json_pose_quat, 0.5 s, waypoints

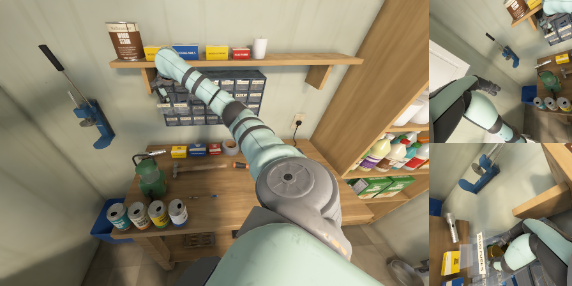R 613 -389 385, -2 -12 -99, 100 -4 -1, 11, tips 11 22 105, 13 54 105, 5 38 52. L 280 -8 626, 0 0 -100, -100 0 0, 81, tips 13 10 103, 18 -89 104, 3 -89 105. Camera 49 -65 671, 50 -58 -65, -76 -65 0
{"right": {"position": [0.613, -0.389, 0.385], "rotation": [0.038, 0.720, 0.691, -0.049], "gripper": 0.011, "thumb": [0.011, 0.022, 0.105], "index": [0.013, 0.054, 0.105], "middle": [0.005, 0.038, 0.052]}, "left": {"position": [0.280, -0.008, 0.626], "rotation": [0.000, -0.707, 0.707, 0.001], "gripper": 0.081, "thumb": [0.013, 0.010, 0.103], "index": [0.018, -0.089, 0.104], "middle": [0.003, -0.089, 0.105]}}

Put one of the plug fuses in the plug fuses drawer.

{"right": {"position": [0.615, -0.390, 0.384], "rotation": [0.037, 0.720, 0.691, -0.050], "gripper": 0.000, "thumb": [0.013, 0.032, 0.102], "index": [0.015, 0.046, 0.103]}, "left": {"position": [0.282, -0.010, 0.626]}}
